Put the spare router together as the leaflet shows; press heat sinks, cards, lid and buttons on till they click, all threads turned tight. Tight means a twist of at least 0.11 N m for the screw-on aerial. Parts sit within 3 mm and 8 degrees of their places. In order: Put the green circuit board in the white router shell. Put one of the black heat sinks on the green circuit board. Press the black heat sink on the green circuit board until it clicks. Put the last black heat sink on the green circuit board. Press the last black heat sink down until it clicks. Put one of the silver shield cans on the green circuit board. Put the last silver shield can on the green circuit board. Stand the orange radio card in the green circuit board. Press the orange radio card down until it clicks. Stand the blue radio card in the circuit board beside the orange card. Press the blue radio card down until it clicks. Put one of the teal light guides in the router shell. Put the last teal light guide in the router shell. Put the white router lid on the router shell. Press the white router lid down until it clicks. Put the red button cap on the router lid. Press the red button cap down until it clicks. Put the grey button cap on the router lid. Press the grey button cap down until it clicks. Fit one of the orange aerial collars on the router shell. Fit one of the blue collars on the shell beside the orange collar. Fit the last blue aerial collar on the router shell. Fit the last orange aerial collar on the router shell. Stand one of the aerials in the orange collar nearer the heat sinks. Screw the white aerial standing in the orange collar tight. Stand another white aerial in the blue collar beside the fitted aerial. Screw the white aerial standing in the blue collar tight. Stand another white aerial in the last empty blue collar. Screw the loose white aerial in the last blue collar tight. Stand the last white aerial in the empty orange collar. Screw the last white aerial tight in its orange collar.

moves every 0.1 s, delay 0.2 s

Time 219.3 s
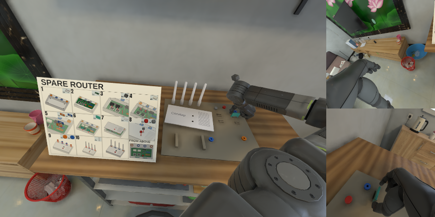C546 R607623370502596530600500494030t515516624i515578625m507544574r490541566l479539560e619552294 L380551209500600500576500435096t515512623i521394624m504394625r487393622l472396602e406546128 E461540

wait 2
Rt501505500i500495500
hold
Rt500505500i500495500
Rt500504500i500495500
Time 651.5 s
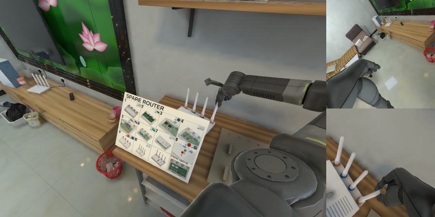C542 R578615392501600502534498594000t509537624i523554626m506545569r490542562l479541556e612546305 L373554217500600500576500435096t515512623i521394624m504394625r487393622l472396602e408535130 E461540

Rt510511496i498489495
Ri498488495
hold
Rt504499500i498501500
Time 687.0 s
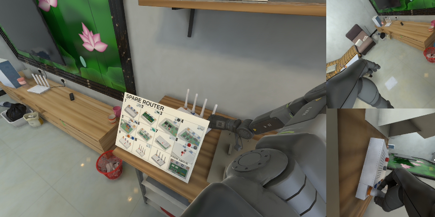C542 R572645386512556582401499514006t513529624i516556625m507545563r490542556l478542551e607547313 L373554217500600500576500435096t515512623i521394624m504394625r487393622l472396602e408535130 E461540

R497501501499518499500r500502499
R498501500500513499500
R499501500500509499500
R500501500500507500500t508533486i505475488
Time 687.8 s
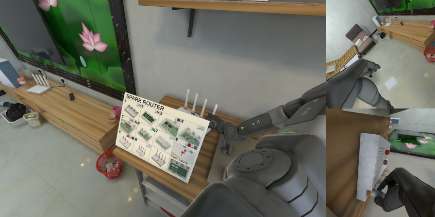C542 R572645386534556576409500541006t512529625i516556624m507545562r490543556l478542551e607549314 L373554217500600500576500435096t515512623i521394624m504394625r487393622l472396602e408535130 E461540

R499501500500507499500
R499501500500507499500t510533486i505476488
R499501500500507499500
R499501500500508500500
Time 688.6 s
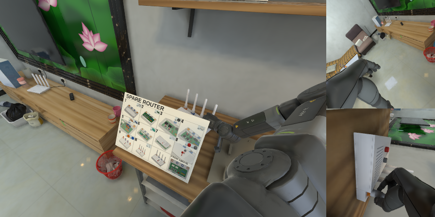C542 R571645386540556573413500549007t513528625i516555624m507545562r490543556l478542551e607550315 L373554217500600500576500435096t515512623i521394624m504394625r487393622l472396602e409535130 E461540

Rt510535485
Rt505518495i501488496
Rt499500500i499500500
Rt500499500
R500500501t500499500i500501500
Rt500498499i500501499
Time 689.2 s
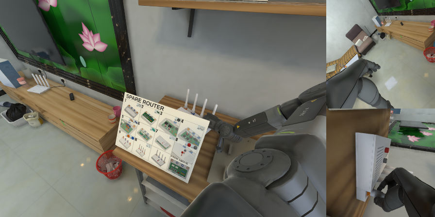C542 R572645386540556572413500549010t513527625i516557625m507545562r490543556l478542551e607550315 L373554217500600500576500435096t515512623i521394624m504394625r487393622l472396602e409535130 E461540

Rt500498499i500502499
Rt501494499i499510500m500499504r500498504l501498502
Rt502497500i499512501l500499503
Rt502499500i499509501m499499508r500498507l501498505
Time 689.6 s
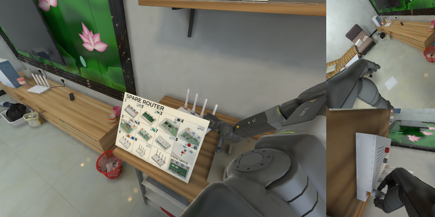C542 R572645386541556572413500549014t513524624i516561624m507545563r490543556l478542552e606550315 L373554217500600500576500435096t515512623i521394624m504394625r487393622l472396602e408535130 E461540

Ri500503501r500500504l500499504
Rt501502500m500500503r500500504
Rm500500502r500500502l500500502
Rm500500502r500500502
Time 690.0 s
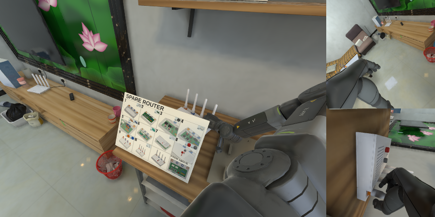C542 R572645386541556572413500549019t515523624i515570625m506543570r490541562l478540556e606550315 L373554217500600500576500435096t515512623i521394624m504394625r487393622l472396602e408535130 E461540

Rr500500502l500500502
Rm500500502
R499499500500499500500m500500502r500499501
R500499500500493500500l501499501
R502498499500486500500
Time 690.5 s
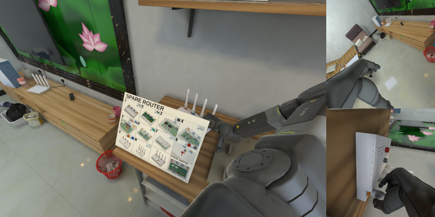C542 R571645386540556573413499549018t515524624i515570626m506543573r490541566l478540559e606550315 L373554217500600500576500435096t515512623i521394624m504394625r487393622l472396602e408535130 E461540

R505498499500478500500
R505499498500473500500
R506500499500471499500
R504501499499470499500
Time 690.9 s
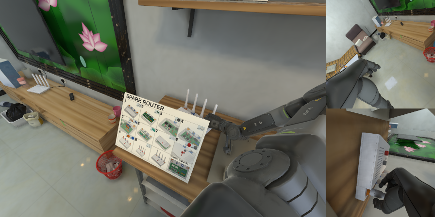C542 R572644386520555581403499525018t515524624i515570626m506543574r490540566l479539560e608547313 L373554217500600500576500435096t515512623i521394624m504394625r487393622l472396602e408535130 E461540

R503500499499474499500
R501501499498481500500
R499501499499489500500
hold
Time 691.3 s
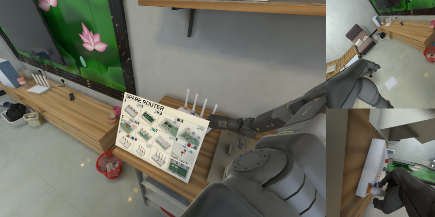C542 R573645385491556582401500489018t515524624i515570626m506543574r490540566l479539560e607547314 L373554217500600500576500435096t515512623i521394624m504394625r487393622l472396602e408535130 E461540

hold
hold
R499498500
R499497500
hold
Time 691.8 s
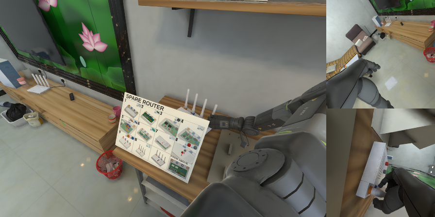C542 R573645385489556582401500487018t515524624i515570626m506543574r490540566l479539560e607548314 L373554217500600500576500435096t515512623i521394624m504394625r487393622l472396602e408535130 E461540

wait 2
Rt500502500i500496500
Rt500504500i500494500
Ri500494499
Rt500504500i500494499
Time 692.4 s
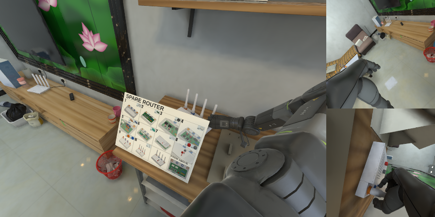C542 R573644385489556582401500487016t515525624i515568626m506543574r490540566l479539560e607547314 L373554217500600500576500435096t515512623i521394624m504394625r487393622l472396602e408535130 E461540

Rt500503500i500495500
Rt500503500
Rt500504500i501496500
Rt500505499i501494498l500500499
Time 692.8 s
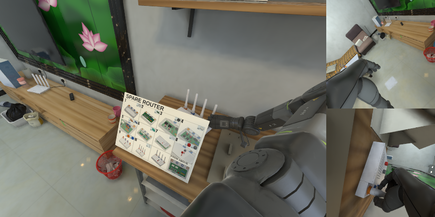C542 R573644385489556582401500487008t515529624i515561626m506543574r490540566l479539560e607547314 L373554217500600500576500435096t515512623i521394624m504394625r487393622l472396602e408535130 E461540

Rt502517495i503483494m500500497r500500498l500501498
Rt503527489i505474487r500500497l501500497
Rt503529488i505472486m500500497r500500497l501500497
Rt503530487i505471486m500500497r500500497l501500497
Rm500500497r500500497
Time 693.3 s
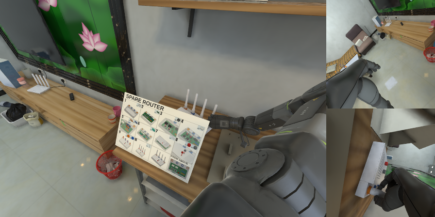C542 R573644385489556582401500487005t515531624i516559625m506543571r490540563l479539557e607547314 L373554217500600500576500435096t515512623i521394624m504394625r487393622l472396602e408535130 E461540

Rm500500497r500500497l500500498
Rt503529488m500500497r500500497l500500498
hold
R498500500500504500500m500500497r500501498l500501498
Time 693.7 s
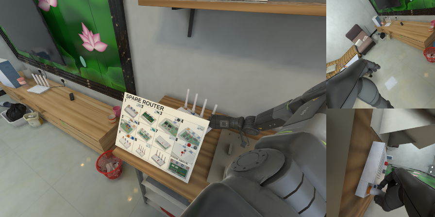C542 R573644385489556582401500487005t516532624i517559625m506544567r490540560l479539554e607547314 L373554217500600500576500435096t515512623i521394624m504394625r487393622l472396602e408535130 E461540

R497500500500511500500
R496500501500517500500
R495501501500520500500m500501498r499501499l500501499
R495502501500521500500
